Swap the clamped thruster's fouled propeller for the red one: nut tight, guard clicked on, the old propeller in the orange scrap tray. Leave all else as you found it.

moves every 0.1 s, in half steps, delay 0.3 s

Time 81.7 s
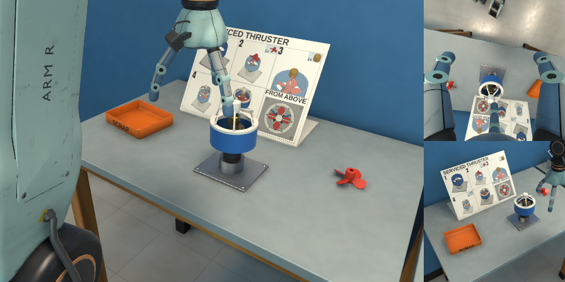C531 R494564397499600499439500580142t500418647i571541647m429541647e471477317

hold
B501502500
B504508500
B508515500
B511521500
B513527500
B515531500
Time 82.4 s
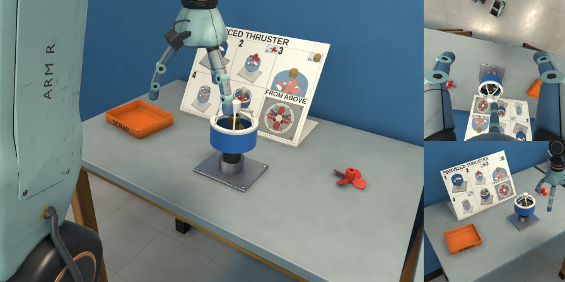C531 R493564402499600499439500580142t500418647i571541647m429541647e471477321

B516532500
B516532500
B516530500
B514526500
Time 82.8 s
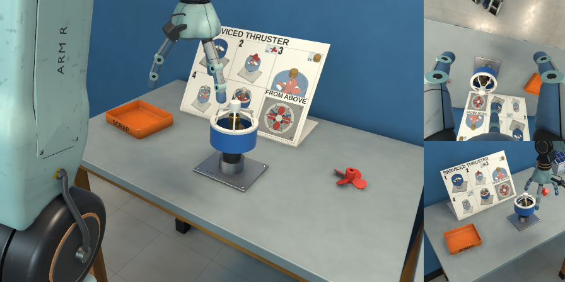C531 R491564415499600499439500580142t500418647i571541647m429541647e468477335

B510521500
B507515500
B504507500
hold
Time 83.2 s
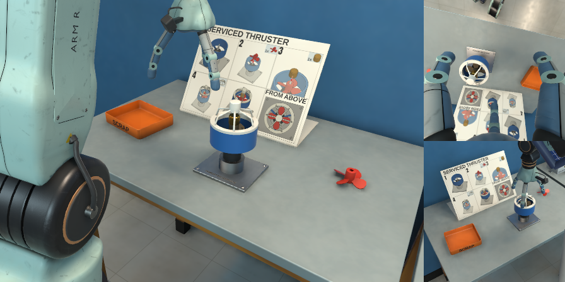C531 R489564428499600499439500580142t500418647i571541647m429541647e466477348

hold
hold
hold
hold
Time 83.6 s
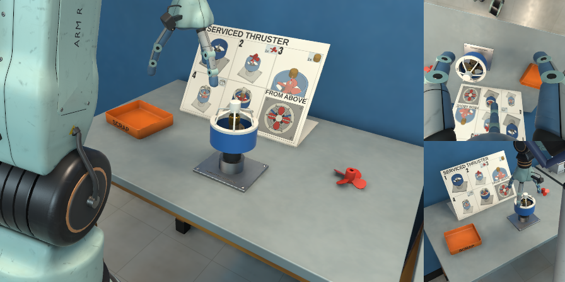C531 R488564430499600499439500580142t500418647i571541647m429541647e465477350

hold
R502500500t500501500i499500500m501500500
R514500502500502500500t500512500i490494500m510494500
R530500505500504500500
R550502507500508500500t500510499i491495499m509495499
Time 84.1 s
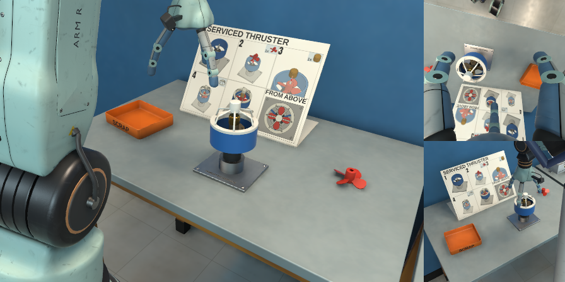C531 R488564430499600499439500580142t500418647i571541647m429541647e465477350

R566504510500512500500t500507499i491495499m509495499
R574510512500514498500t500506500i490494500m510494500
R576520512502514498500t500505500i490494500m510494500
R564530510502514498500t500506500i489494500m511494500
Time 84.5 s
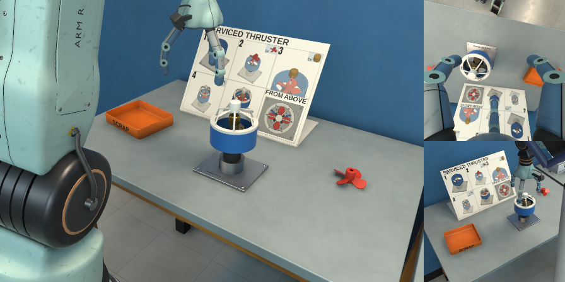C531 R499564431499600499444500583118t500433646i558533647m442533647e468478354

R546536507500512498500t500507500i490494500m510494500
R526536503t500508500i490494500m510494500
R508530500500504498500t500509500i490494500m510494500
R502516500t500509500i490494500m510494500
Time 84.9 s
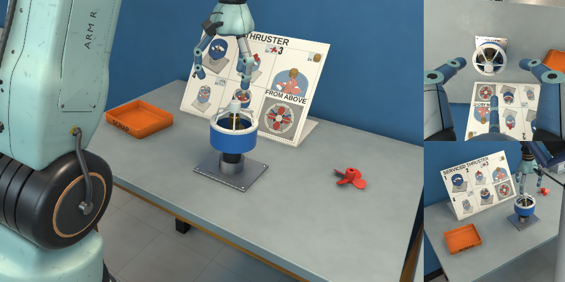C531 R512569434499600500452500588096t500439646i546527647m454527647e473481361

R500504500t500509500i490494500m510494500
Rt500512500i490494500m510494500
Rt500512500i495498500m505498500
Rt500512500i496498500m504498500
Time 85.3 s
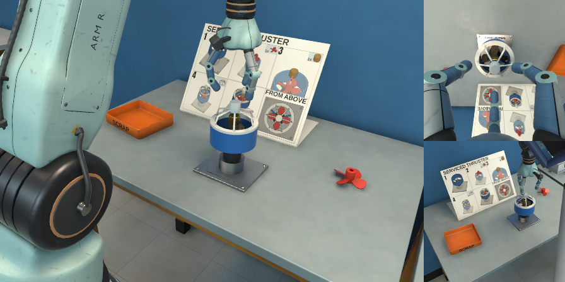C531 R514575434500600500455500589070t500450646i534520647m466520647e474482362

Rt500505500i499499500m501499500
Rt500512497i482489493m518489493
Rt500505500i499499500m501499500
Rt500514496i484491493m516491493
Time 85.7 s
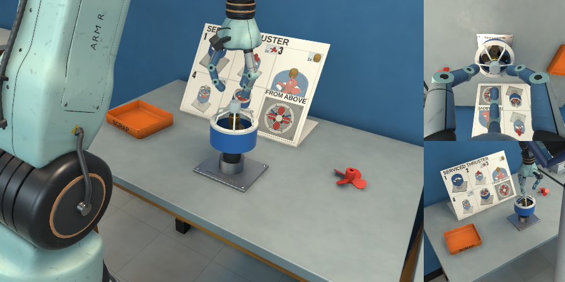C531 R514574434500600500455500589049t500465647i527516647m473516647e474482362

R500508500t500499502i507505503m493505503
R500524502
R500538502500502500500t500494502
R498546500
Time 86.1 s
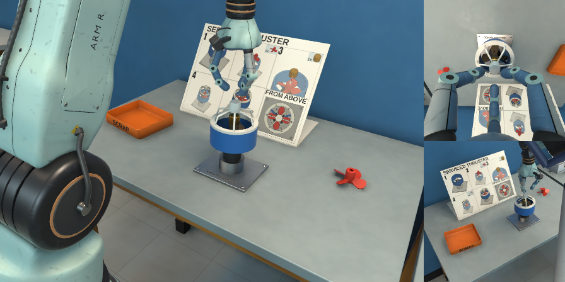C531 R514575434500600500455500589023t500476644i515509643m485509643e474482362

R498542500502502500500
R500532500i501500500m499500500
R500520500
R500508500
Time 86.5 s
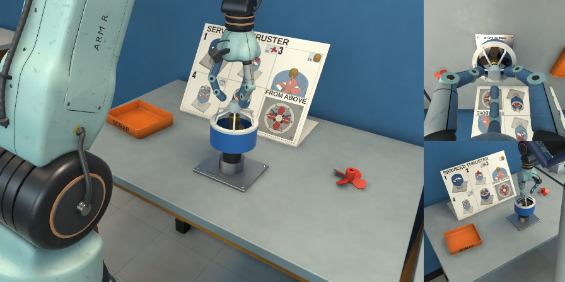C531 R514583434500600500455500589042t500471647i525515647m475515647e475484365

R500502500
hold
hold
Rt500505500i496497500m504497500
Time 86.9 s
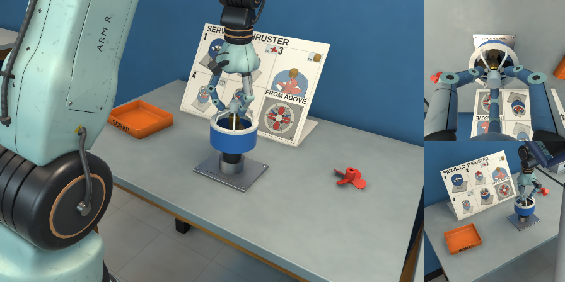C531 R514587434500600500456500590043t500471646i525515647m475515647e476484366

hold
Rt500505500i495497500m505497500
Rt500505500i495498500m505498500
Rt500505500i495498500m505498500
Rt500505500i495497500m505497500
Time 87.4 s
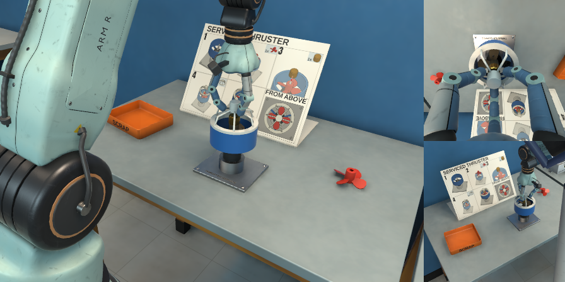C531 R514587434500600500456500590032t500476646i521512647m479512647e476484366

Rt500505500i495497500m505497500
Rt500499500i495497500m502498500
Rt500505498i494496497m507496497
Rt500515493i482490489m519489489
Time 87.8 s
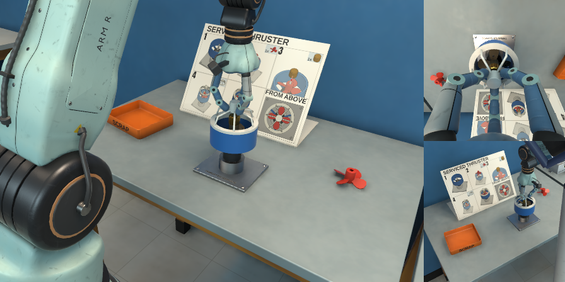C531 R514587434500600500456500590023t500480647i516510647m483510647e476484366

Rt500520490i478487485m523486485
hold
R500494500t500518491
R500484500
R500472498t500519490i478487485m523486484
R500470498
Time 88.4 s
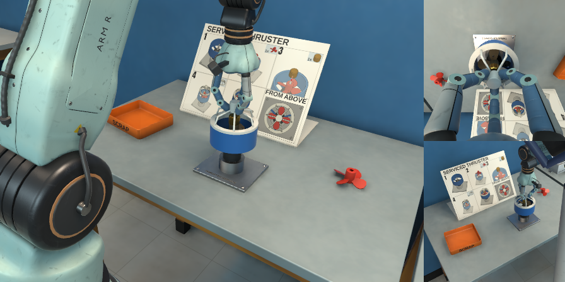C531 R514587434500600500456500590019t500482646i515509646m485509647e476484366

R504468498m523486485
R510462492
R521468475
R537478455
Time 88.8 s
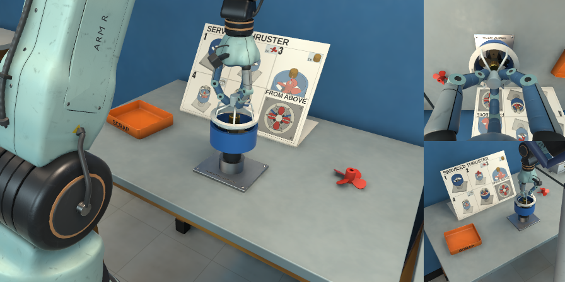C531 R514581434500600501456500590019t500482646i514509646m485509646e475483364

R552488440
R562498430498500500500
R562512430t500520490i477486484m524485484
R558530434t500522488i474484481m527484481
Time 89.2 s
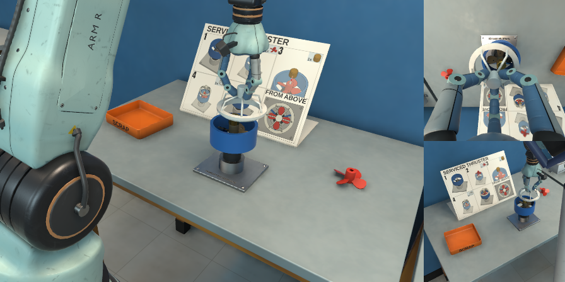C531 R522575425500600501456499590019t500482646i514509646m485509646e474481358

R550552443t500525486i472483478m529482478
R539572455
R529588465
R521594475
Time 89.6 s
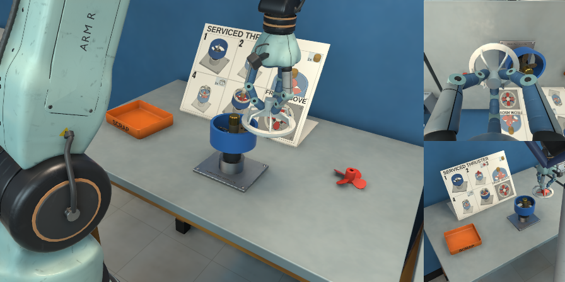C531 R534581411499600501456499590019t500482646i514509646m485509646e477481356

R514594484
R508594490
R504586496
R502566498
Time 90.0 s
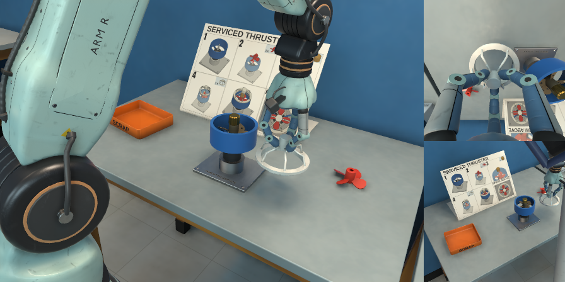C531 R539599405499600500456500590019t500482646i514509646m485509646e485486361

R500548498
R500530500
R500516500
hold
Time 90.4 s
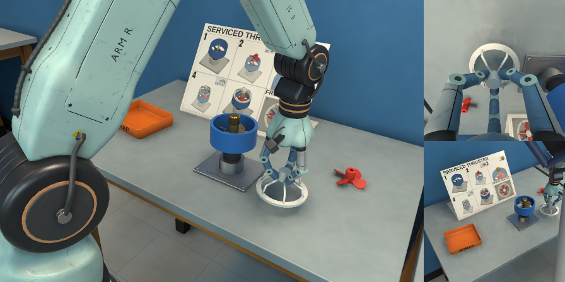C531 R540616404500600500456500590019t500482646i514509646m485509646e492491367

hold
hold
Rt500519490i479486486m523486485
Rt500507497i492495496m508495496
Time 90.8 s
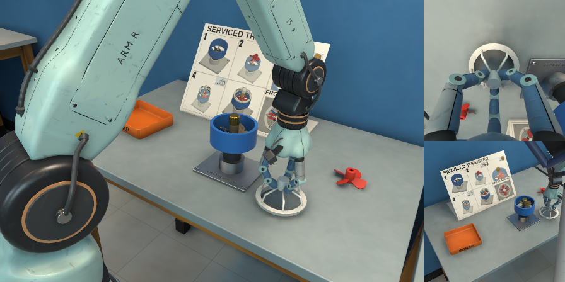C531 R540619404500600500456500590019t500482646i514509646m485509646e493492367

Rt500499500i501500500m499500500
Rt500497500i502501500m497501500
Rt500495500i504502500m496502500
Rt500490500i509505500m492505500
Rt500493500
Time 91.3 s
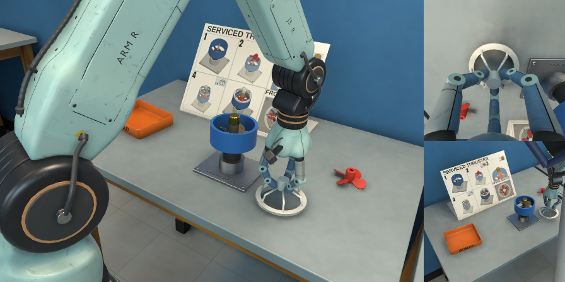C531 R540619404500600500456500590025t500479646i516510646m482510647e493492367

hold
R500498500i502501500
R500482500
R500460500500504500500
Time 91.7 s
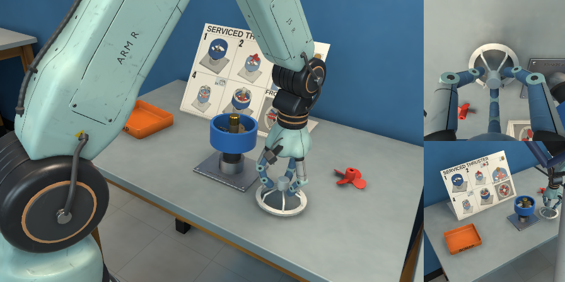C531 R540619404500600500456500590041t500471646i524514647m475514647e493492367

R498440502500520500500
R496428504500540500500m501500500
R492432508500566502500
R488442512500588502500
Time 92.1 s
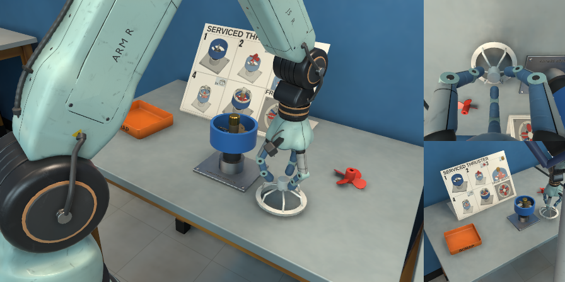C531 R540611404500600500462500592042t500471646i524514647m475515647e489489364

R487452518500596500500
R483458521500598500500
R481466523502598502500
R479470525502598502500
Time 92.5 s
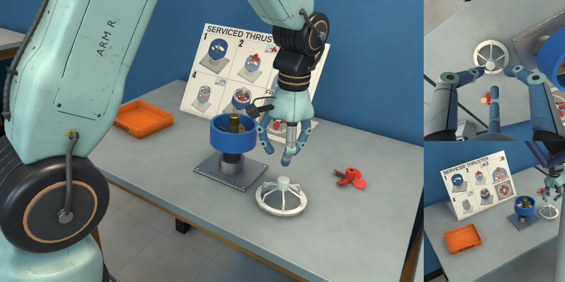C531 R538597407500600500522500598041t500471646i524514647m476515647e483485361

R479474527500598502500
R477478529500598500500
R475484529502598500500
R475486529502598500500
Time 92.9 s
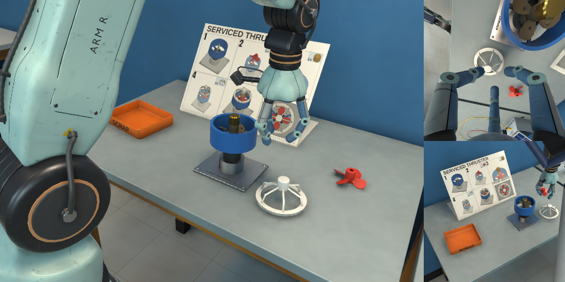C531 R533590412500600500583500556041t500471646i524514647m476515647e480483360

R475488531502598502500
R473492531502598502500
R471494531500598502500
R471494533500598500500
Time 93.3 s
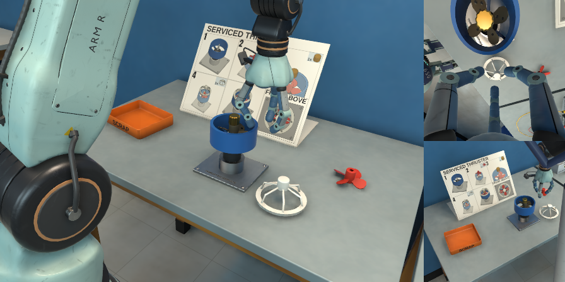C531 R527587419500600500597500476041t500471646i524514647m476515647e478483360

R471496535502598500500
R469500537502598500500
R467504537502596502500
R467510539502594502500
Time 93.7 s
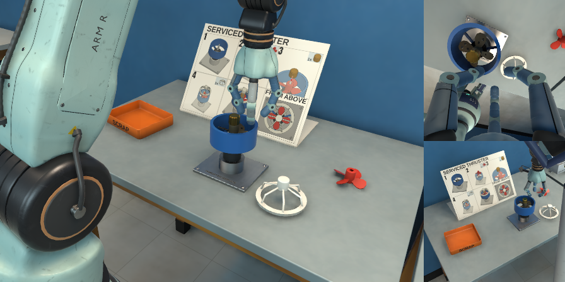C531 R521586426500600500562500422041t500471646i525514647m476515647e477483362

R477522529500580500500
R486532514500560500500
R494534504502534500500
R498530500
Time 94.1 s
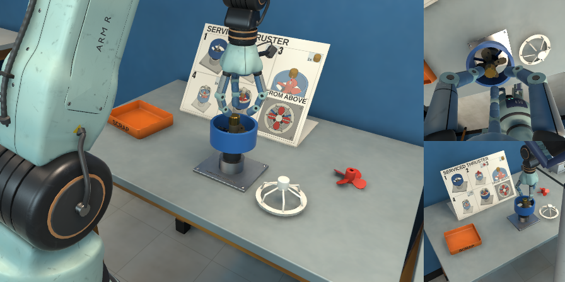C531 R515588433500600499499499400041t500471646i524514647m476515647e477485367

R500518500
hold
hold
hold
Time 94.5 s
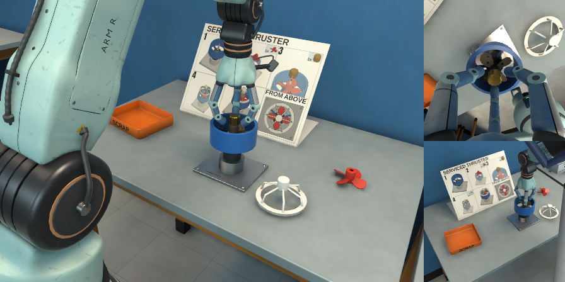C531 R514595434500600500484500401041t500471646i524514647m476515647e478486369

Rt500505500i496497500m504497500
hold
Rt500505500i496497500m504497500
Rt500505500i496498500m505497500
Rt500505500i496498500m505497500
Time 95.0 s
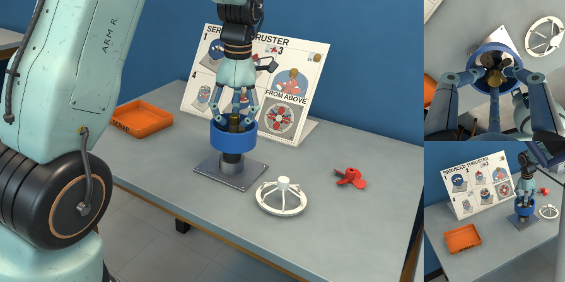C531 R514595434500600500484500401035t500475646i522513647m478513647e478486369

Rt500505500i496498500m505497500
Rt500505500i496498500m505497500
Rt500505500i499500500m501499500
Rt500503498i494497497m506496497
